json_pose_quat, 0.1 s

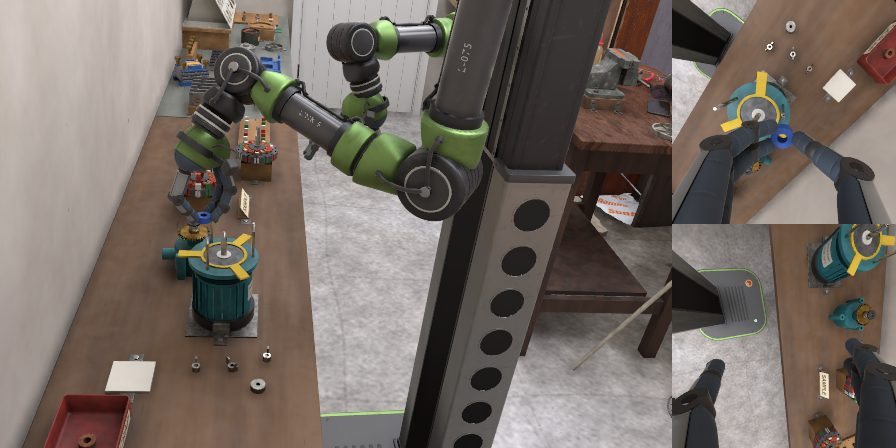R 152 -162 1040, 28 11 -95, 96 -4 28, 126, tips 0 -75 146, 12 74 147, -12 74 147. L 422 54 1045, 0 1 -100, 86 51 1, 15, tips 0 17 144, 12 -15 146, -12 -15 146. Base. Camera 388 1026 1607, -17 -85 -51, -99 14 9
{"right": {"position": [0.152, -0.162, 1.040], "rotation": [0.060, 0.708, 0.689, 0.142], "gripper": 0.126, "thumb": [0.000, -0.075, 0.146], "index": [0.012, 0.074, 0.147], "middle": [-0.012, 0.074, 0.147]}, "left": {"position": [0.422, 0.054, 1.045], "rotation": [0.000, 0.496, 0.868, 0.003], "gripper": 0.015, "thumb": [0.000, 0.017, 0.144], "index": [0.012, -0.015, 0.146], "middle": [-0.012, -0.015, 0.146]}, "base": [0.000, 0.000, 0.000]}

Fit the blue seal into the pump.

{"right": {"rotation": [0.060, 0.708, 0.689, 0.143]}, "left": {"position": [0.391, 0.022, 1.033], "rotation": [0.000, 0.500, 0.866, 0.004], "gripper": 0.000, "thumb": [0.000, 0.006, 0.140], "index": [0.012, -0.007, 0.143], "middle": [-0.012, -0.006, 0.143]}}
